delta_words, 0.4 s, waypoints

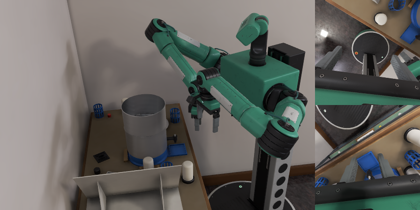R 140 939 1373, 0 100 0, -28 0 -96, 45. L 159 791 1174, -1 100 0, -42 -1 91, 110. Base. Camera 1150, -3 51 86, 100 6 0

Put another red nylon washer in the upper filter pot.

R near 1 L near 1 B500500461
